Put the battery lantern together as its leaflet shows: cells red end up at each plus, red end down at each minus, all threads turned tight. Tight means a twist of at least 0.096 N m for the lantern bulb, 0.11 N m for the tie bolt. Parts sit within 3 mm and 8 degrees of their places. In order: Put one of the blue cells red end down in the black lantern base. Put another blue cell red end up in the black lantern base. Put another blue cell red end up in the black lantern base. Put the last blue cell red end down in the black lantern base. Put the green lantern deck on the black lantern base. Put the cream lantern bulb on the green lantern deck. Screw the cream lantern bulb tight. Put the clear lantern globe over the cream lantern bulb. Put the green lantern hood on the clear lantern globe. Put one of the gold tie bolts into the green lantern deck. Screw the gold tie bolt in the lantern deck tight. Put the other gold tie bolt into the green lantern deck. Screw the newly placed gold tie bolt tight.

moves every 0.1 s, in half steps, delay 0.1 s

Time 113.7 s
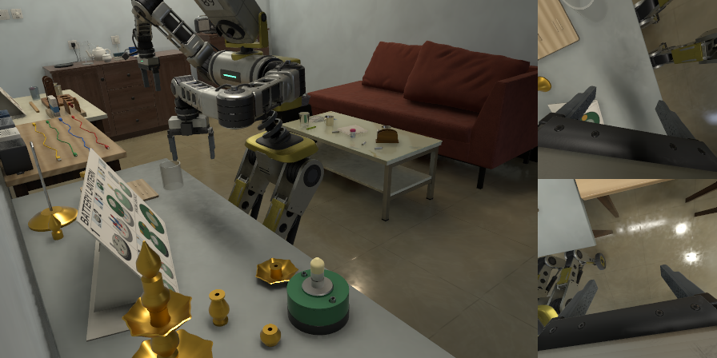C524 R371591698500600500439500580110e396507637 L433618555500600499600500497104e476565494

L428528599501504502500e404516579
L429536596501504502500
L429542590
L435542581501504502500
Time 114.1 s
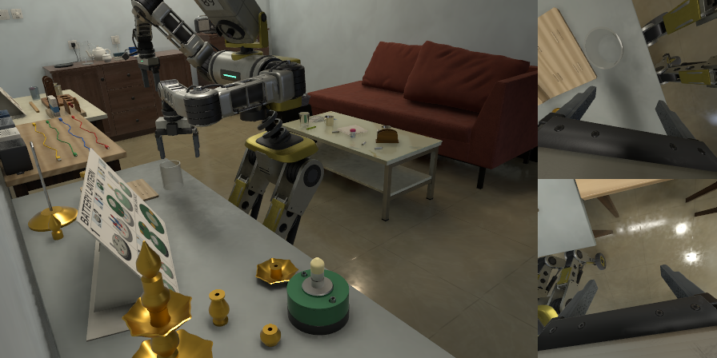C524 R371591698500600500439500580110e396507637 L417625577501600500600499494104e454568511

L444538570
L459528549501502502500
L474520529
L485510513501502502500
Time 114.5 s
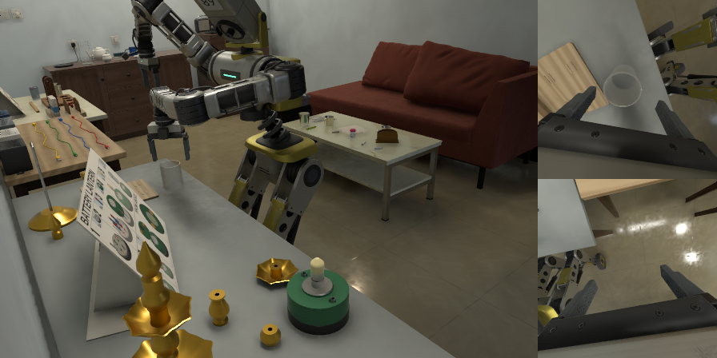C524 R371591698500600500439500580110e396507637 L407632591501600500600499492104e443572528

hold
hold
hold
hold
